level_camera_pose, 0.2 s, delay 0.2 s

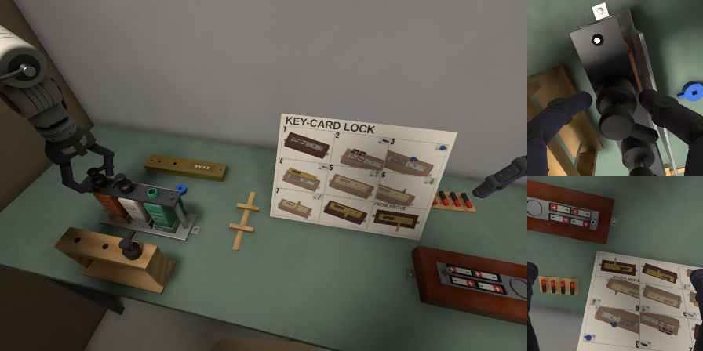R 371 259 197, 0 100 0, -100 0 5, 126, tips 0 -74 146, 0 74 147. L -406 459 386, -1 100 0, 48 0 88, 40, tips 0 29 146, 0 -28 147. Base. Head 3 49. Camera 634, 0 75 66, 100 0 0
R593565299500600500400500505126t500500500i500500500 L398615346499600500548500588040t500500500i500500500 B500500500 E500500

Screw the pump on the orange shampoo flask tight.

L398615347499600500455500589039
